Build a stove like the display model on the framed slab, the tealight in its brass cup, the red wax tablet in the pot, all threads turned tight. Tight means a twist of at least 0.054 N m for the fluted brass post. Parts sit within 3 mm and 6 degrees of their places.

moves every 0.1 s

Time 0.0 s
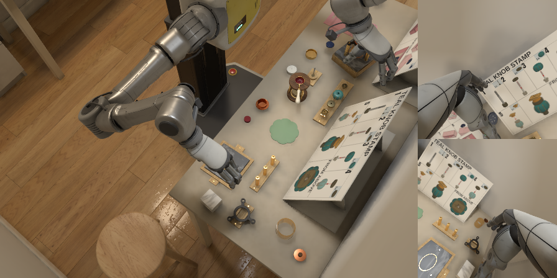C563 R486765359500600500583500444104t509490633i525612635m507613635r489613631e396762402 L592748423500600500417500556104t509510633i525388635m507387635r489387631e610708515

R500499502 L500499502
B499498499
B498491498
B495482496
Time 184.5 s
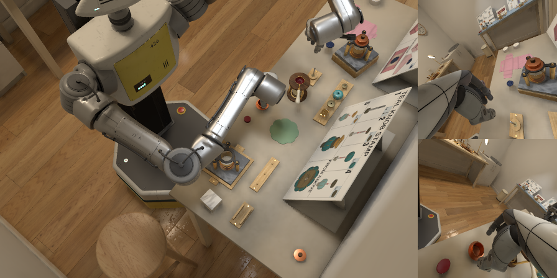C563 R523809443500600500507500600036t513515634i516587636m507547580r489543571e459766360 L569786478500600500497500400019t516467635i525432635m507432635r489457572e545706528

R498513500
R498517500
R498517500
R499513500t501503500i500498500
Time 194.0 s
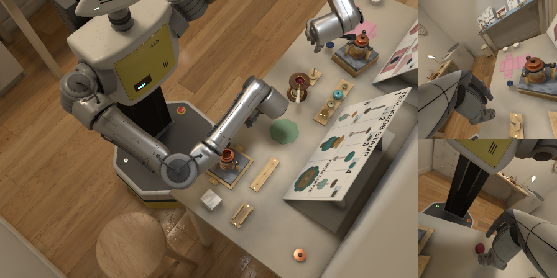C563 R508817429500600500446500584025t514522634i517579636m507547580r489543571e456771358 L569786478500600500497500400019t516467635i525432635m507432635r489457572e545706528

R499514500t500501500i499498500
R498509500t500502500i500498500
R498505500t500507499i500493499m500500498r500500498
Rt500502500i500498500m500501500r500500501
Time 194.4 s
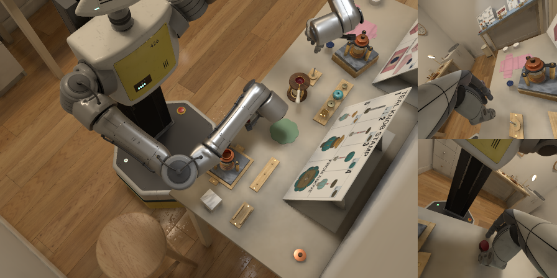C563 R508821429499600500446500584023t514523634i516578636m507547580r489543571e456774359 L569786478500600500497500400019t516467635i525432635m507432635r489457572e545706528

R499500500t500503500i500496500r499500500
Rt500499500i500500501r500500501
Rt500503500i500496500
Rt501503501i500494500
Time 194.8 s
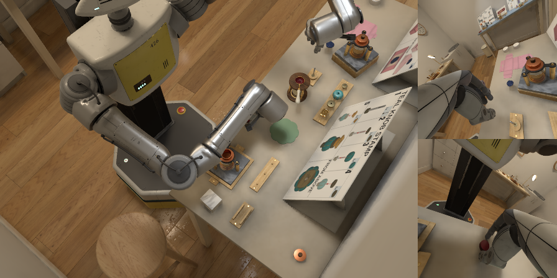C563 R508822429500600500446500584018t515527634i516574636m507547580r489543571e456774359 L569785478500600500497500400019t516467635i525432635m507432635r489457572e545706528

Ri500493500
Rt500504500i500494500
Rt501506500i501493500
Ri501493500
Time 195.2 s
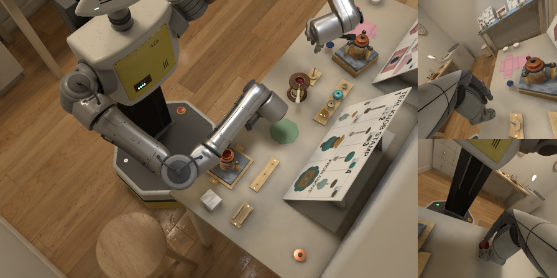C563 R508821429500600500446500584010t515531635i516568637m507548580r489543571e456774359 L569785478500600500497500400019t516467635i525432635m507432635r489457572e545706528

Rt500503499i501494498
Rt500507498i501491497m500500498r500500497
Rm500500496
Rt501510498i501491498r500500497
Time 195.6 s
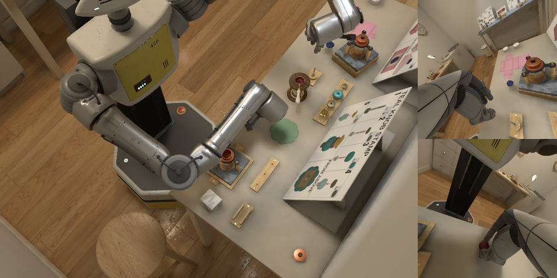C563 R508822429500600500446500584010t515531635i517566636m507548577r489543569e456774359 L569786478500600500497500400019t516467635i525432635m507432635r489457572e545706528

Rt501510498m500500497r500500497
Rt501510498m500500497r500500497
hold
Rm500500497r500501497
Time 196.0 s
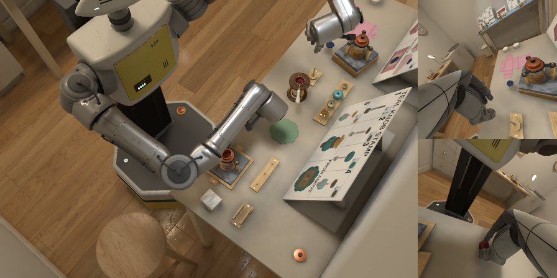C563 R508822429500600500446500584010t515531635i517566636m507548574r489543566e456774359 L569786478500600500497500400019t516467635i525432635m507432635r489457572e545706528

R499499500
R498493499500500499500m500500497r500501498
R497486497500501499500
R493477486500506499500t501509498m500500498r500501498
